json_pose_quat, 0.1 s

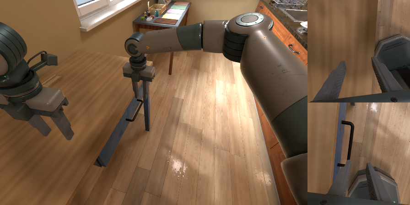R 654 5 894, 0 0 -100, -39 -92 0, 34. L 389 251 1018, 3 8 -100, -22 -97 -9, 60. Base. Head -6 46. Camera 136 -6 1380, 69 -7 -72, -10 -100 0
{"right": {"position": [0.654, 0.005, 0.894], "rotation": [0.001, -0.980, 0.199, -0.002], "gripper": 0.034}, "left": {"position": [0.389, 0.251, 1.018], "rotation": [0.042, -0.993, 0.113, -0.010], "gripper": 0.060}, "base": [0.000, 0.000, 0.000], "head": [-0.099, 0.798]}

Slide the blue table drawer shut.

{"right": {"position": [0.629, -0.010, 0.922], "rotation": [0.000, -0.980, 0.199, -0.001], "gripper": 0.039}, "left": {"rotation": [0.043, -0.993, 0.113, -0.011]}}
